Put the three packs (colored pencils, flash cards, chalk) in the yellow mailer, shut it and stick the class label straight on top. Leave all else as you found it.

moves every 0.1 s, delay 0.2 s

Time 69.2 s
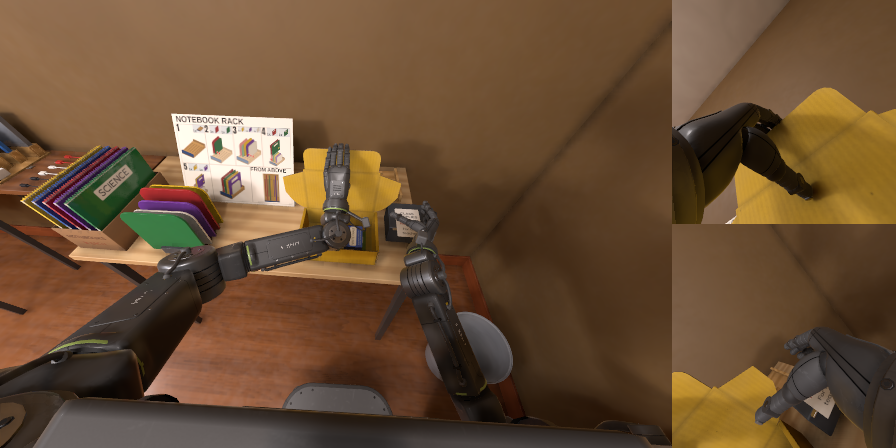C549 R545607350460508591591504540080t513489603i518589604m503590605r489590602l476588586e564629234 L502591376507512599499599488081t513510603i518410604m503410605r490410602l477412586e431599297 E503550

L498508479e502521482
R499499499 L498510476503500500500t500501500e498523479
L498512475498500500500i499503501e495523476
L498514476495500500500m500504501e495523474
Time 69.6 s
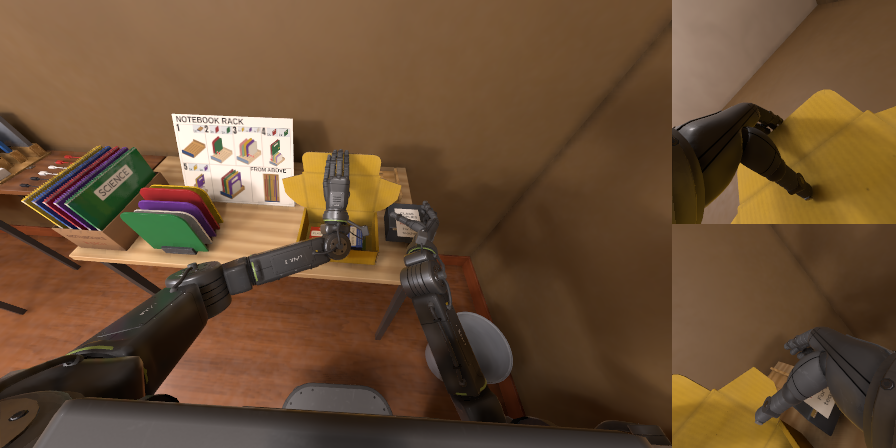C549 R545607350460508591591504540080t513489603i518589604m503590605r489590602l476588586e564629235 L502593370507501600500600499081t513511603i518408603m503407605r490408602l477412586e432605292 E503550

L498517478494500501500i500505502m500506501r500503501e496522474
L498516480494500500500i500499500m500501500r500501500
L498519483494500501500i501497499
R500499498 L498522487495500500500
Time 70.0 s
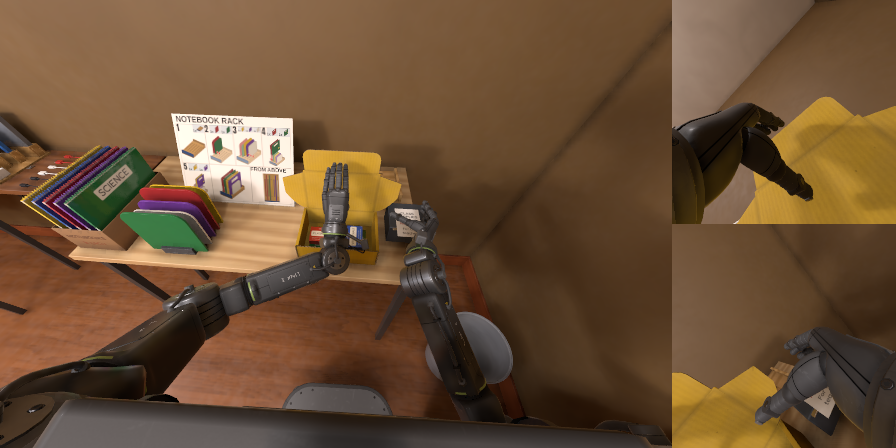C549 R545607350460508591591504540080t513489603i518589604m503590605r489590602l476588586e564629234 L502598363507507599500600493081t513511603i517413605m503411605r490410602l477412586e431612283 E503550

L499525492496500500500
L500526496496500500500
L500527498492500501500
L500525500488500501500
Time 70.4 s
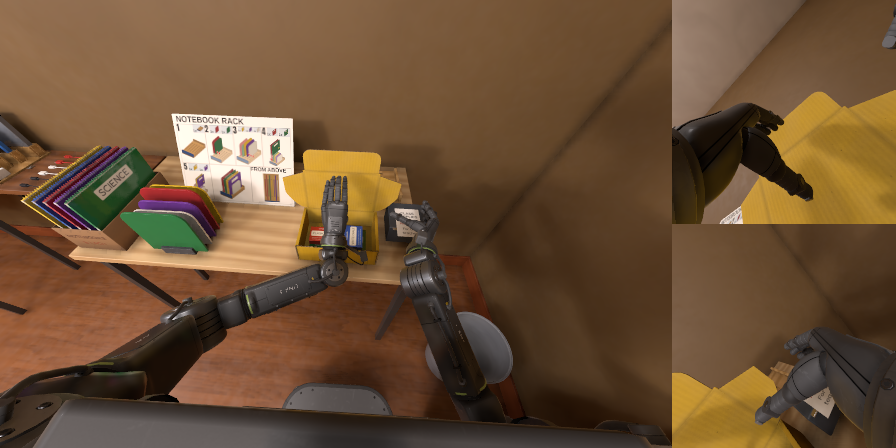C549 R545607350460508591591504540080t513489603i518589604m503590605r489590602l476588586e564629235 L501606360507512599499599488081t513511603i518411604m503411605r490410602l477412586e430615280 E503550

L500520502484500501500
L500515505482500501500
L501510505482500501500
L500506505485500501500
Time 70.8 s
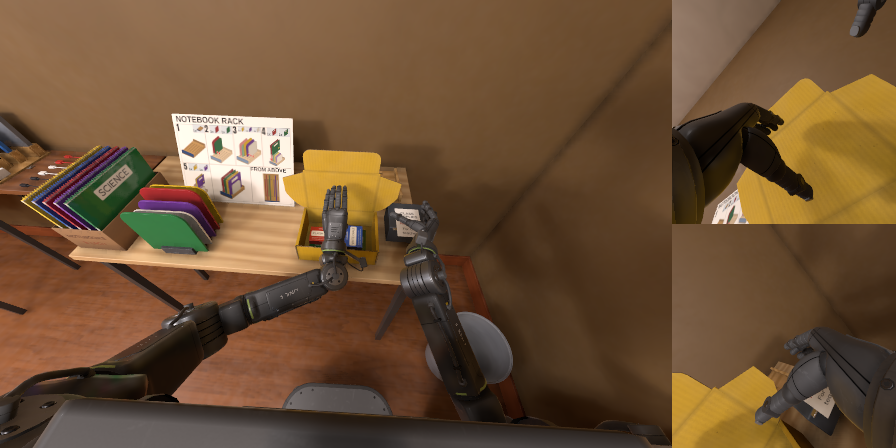C549 R545607350460508591591504540080t513489603i518589604m503590605r489590602l476588586e564629235 L501614361507528596498596473081t513511603i518411604m503411605r490410602l477412586e431617277 E503550

L501503503490501501500
L499501498
L499500488498500501500
L496499475498500499500e491503490
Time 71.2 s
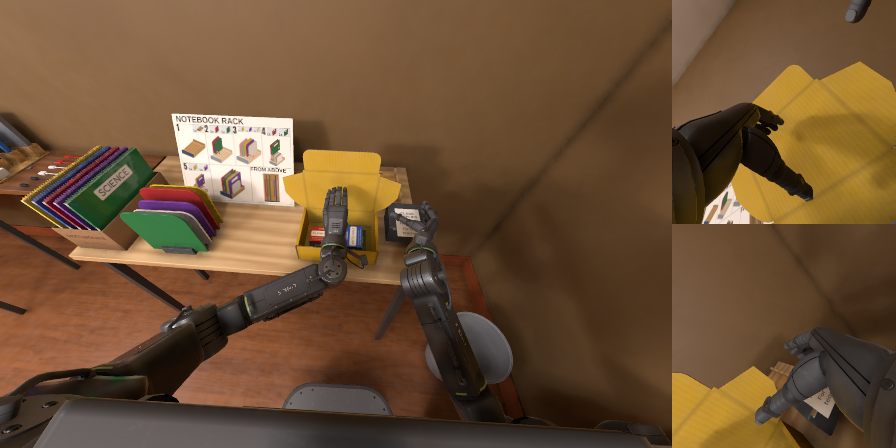C549 R545607350460508591591504540080t513489603i518589604m503590605r489590602l476588586e564629235 L502616362507540591497591460081t513511603i518411604m503411605r490410602l477412586e430617277 E503550

L493499460497500497500e485506481
L485497457496500491500e479507476
L472495470495499479500e475505476
L460492488494499467500e473502479
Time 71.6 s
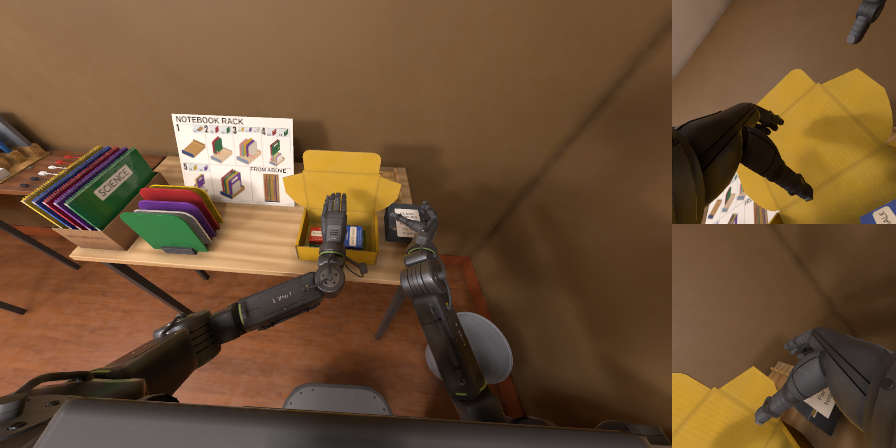C549 R545607350460508591591504540080t513489603i518589604m503590605r489590602l476588586e564629234 L500616352509543590500590457081t513511603i518411604m503411605r490410602l477412586e426619272 E503550

L453491502494498460500e472498482
L451491508494498457500e472496483
L451491510495498456500e474495484
L451491510495498456500
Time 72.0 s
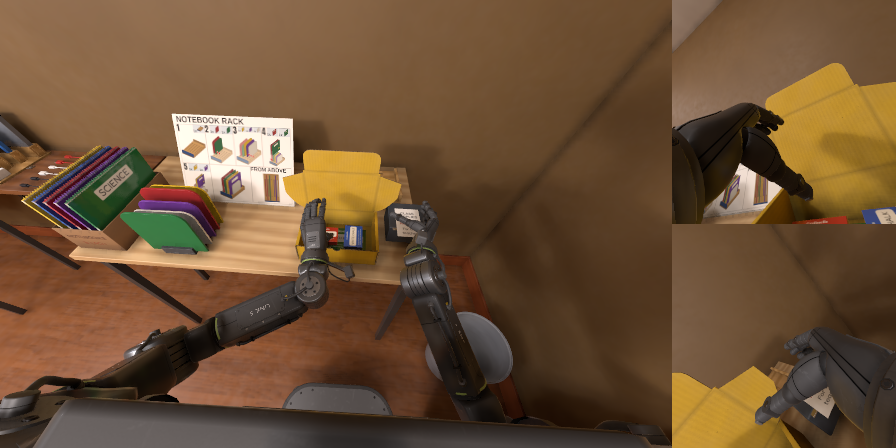C549 R545607350460508591591504540080t513489603i518589604m503590605r489590602l476588586e564629235 L487614350525543587534580451081t513511603i518411604m503411605r490410602l477412586e417619265 E503550

L451491510495498456500
L451491510494498457500
L451491510494498457500e477492485
L452491510494498458500e477491486
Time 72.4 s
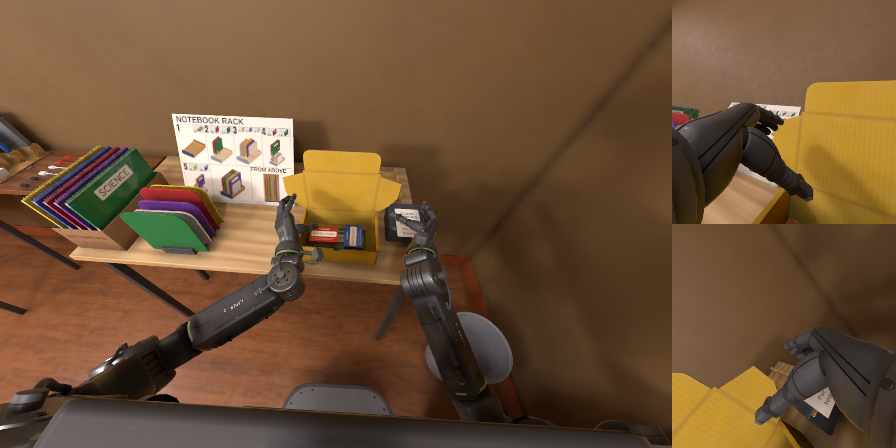C549 R545607350460508591591504540080t513489603i518589604m503590605r489590602l476588586e564629235 L472611353542532585568551447081t513511603i518411604m503411605r490410602l477412586e409617260 E503550

L455492509495498459500e484495484
L461493508495499464500e494502480
L469495506497499472500e503508480
L479496504498499481500e507509484
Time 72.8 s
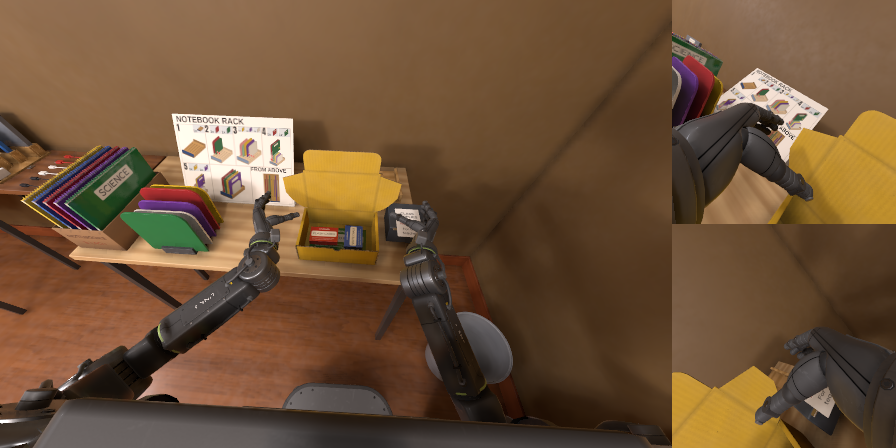C549 R545607350460508591591504540080t513489603i518589604m503590605r489590602l476588586e564629235 L457608357552515584583511446081t513511603i518411604m503411605r490410602l477412586e403615254 E503550

L488497501499499490500e507507490
Le505504496
hold
hold
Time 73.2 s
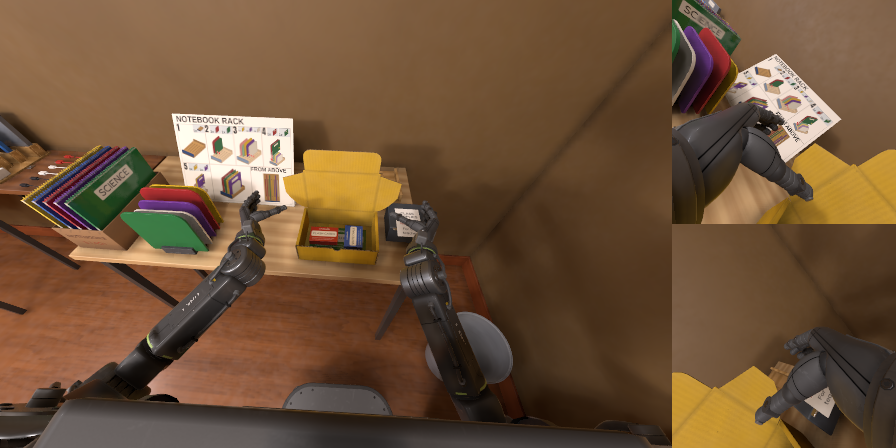C549 R545607350460508591591504540080t513489603i518589604m503590605r489590602l476588586e564629235 L452607358554508584584496446081t513511603i518411604m503411605r490410602l477412586e405617250 E503550

hold
L506496497501500505500e507504500
L513493495502500512500e512507500
L523487491504500523500
L532482487505500532500
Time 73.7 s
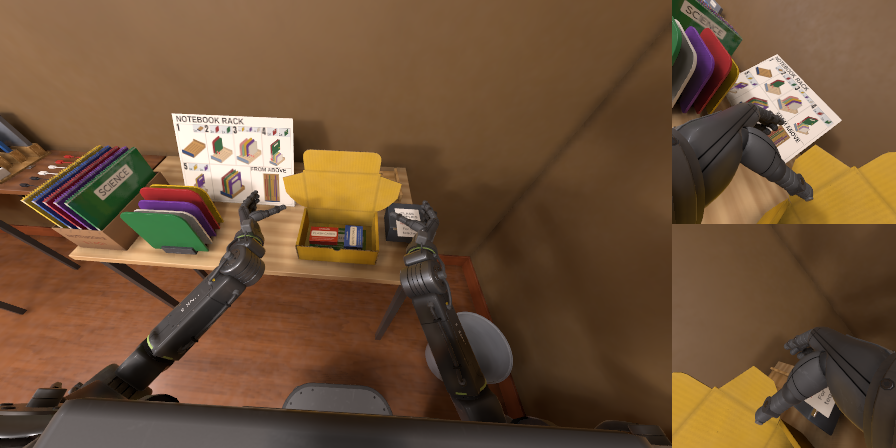C549 R545607350460508591591504540080t513489603i518589604m503590605r489590602l476588586e564629235 L453606357553509584585500447081t513511603i518411604m503411605r490410602l477412586e406618250 E503550

L539477485506500539500
L543475484507500543500e509499523
L546475488508501545500e511497529
L549476493508501546500e516496535
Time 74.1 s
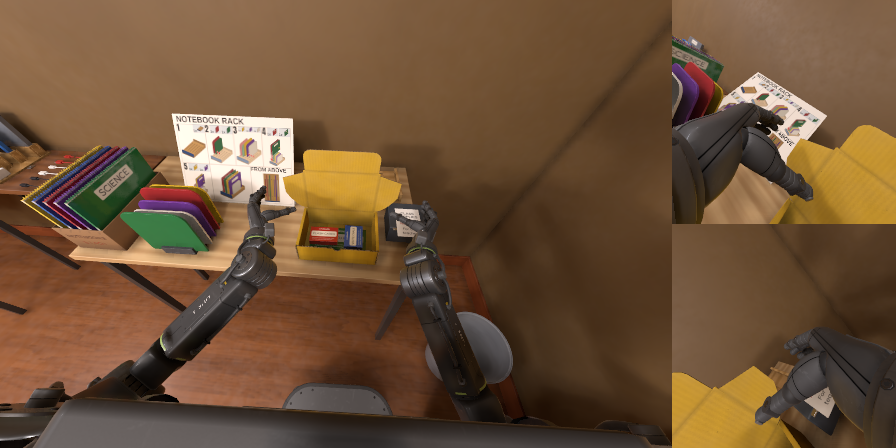C549 R545607350460508591591504540080t513489603i518589604m503590605r489590602l476588586e564629235 L464600353546525585578535448081t513511603i518411604m503411605r490410602l477412586e410619254 E503550

L553476503507501546500e523495542
L556477510507501547500e529492547
L559478517507501547500e533488550
L560480522507501546500e535484551
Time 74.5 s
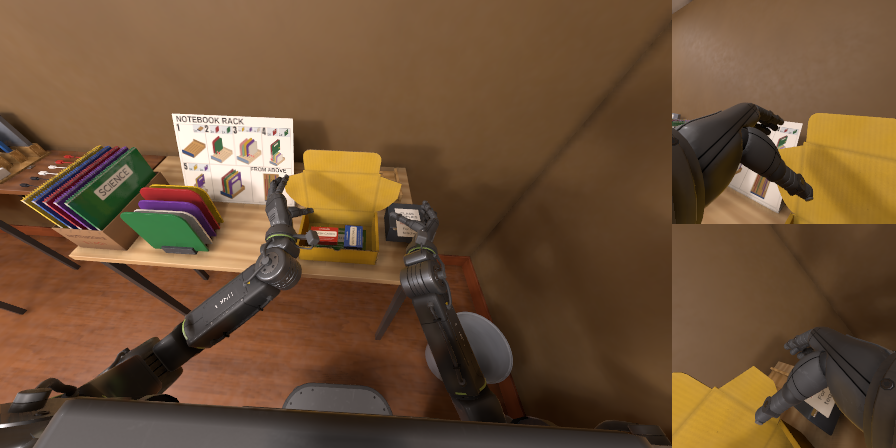C549 R545607350460508591591504540080t513489603i518589604m503590605r489590602l476588586e564629235 L478594353532536587554569451081t513511603i518411604m503411605r490410602l477412586e417618267 E503550

L556482531507501542500e536479551
L550486540506501536500e534475548
L534492547504501524500
L520498548502501513500
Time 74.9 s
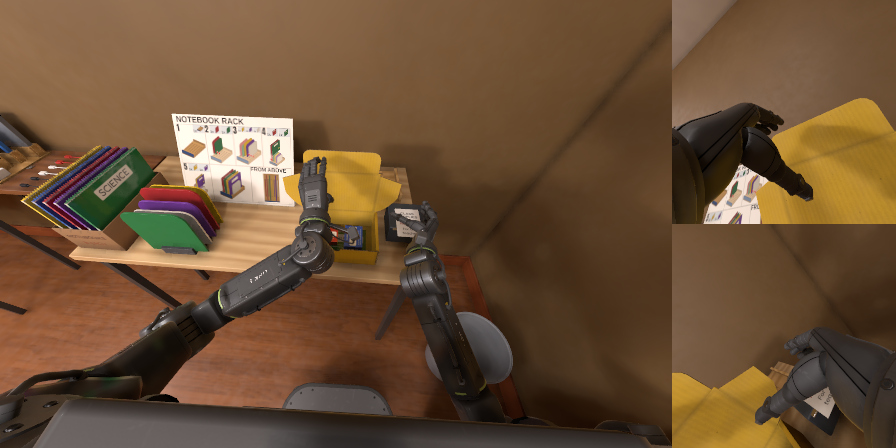C549 R545607350460508591592504540080t513489603i518589604m503590605r489590602l476588586e564629235 L495588361512541590513590458081t513511603i518411604m503411605r490410602l477412586e428612283 E503550

L508504538
L502508525
L500511513501501500500
L499512506501501499500
